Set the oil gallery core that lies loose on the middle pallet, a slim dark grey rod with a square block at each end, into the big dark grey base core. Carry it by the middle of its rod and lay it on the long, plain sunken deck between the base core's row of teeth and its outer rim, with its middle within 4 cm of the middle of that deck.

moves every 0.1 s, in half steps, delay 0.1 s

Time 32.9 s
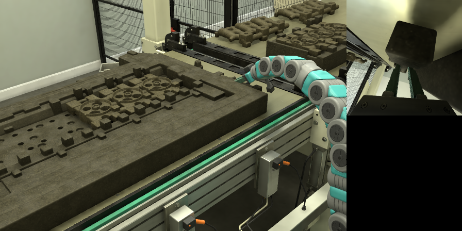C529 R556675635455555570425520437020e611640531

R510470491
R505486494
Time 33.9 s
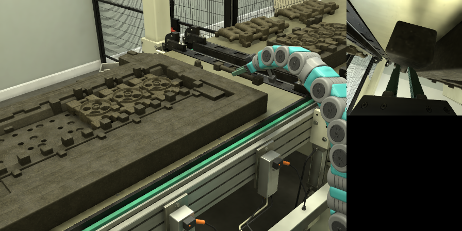C529 R554662633452553570427520435020e612637528

R455438470505484503500
R440442460504480501500
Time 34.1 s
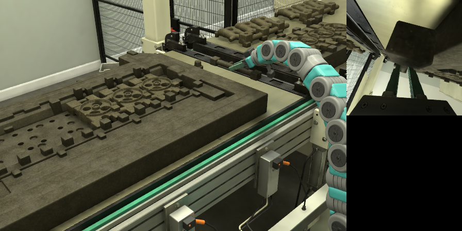C529 R550656630449551569430520432020e611636528

R426458447500476500500
R415470440500474500500
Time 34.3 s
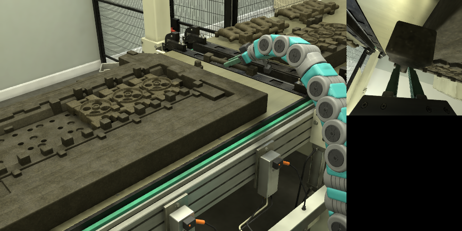C529 R543650625443551565435521427020e609635528

R413484434498472499500
R414490430497470497500
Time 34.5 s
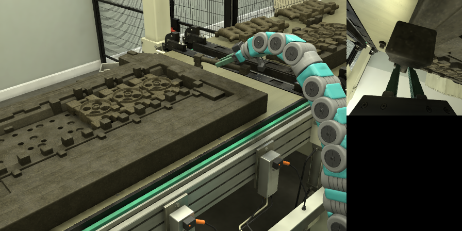C529 R534648618437552558443521421020e606635528

R415494427499470496500
R415496427499470498500
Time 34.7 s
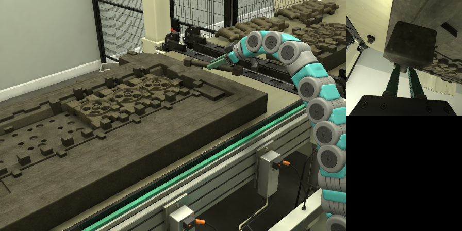C529 R524647610432553551453521414020e602635528

R417498427499470498500
R419498426499470498500
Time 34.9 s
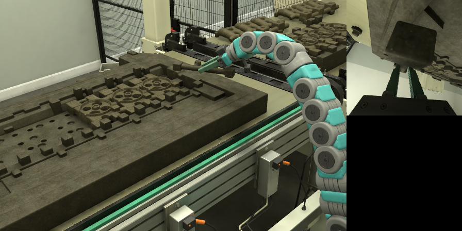C529 R515647602428554543463521410020e598636528

R421498424500470500500
R424502421500470500500
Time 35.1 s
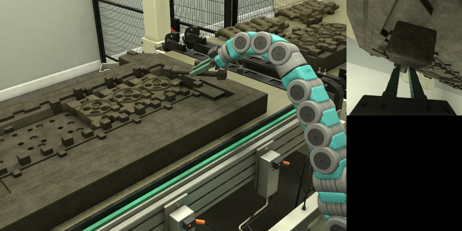C529 R506647594424555535473522406020e593637528

R427500418500470500500
R429500417501468502500
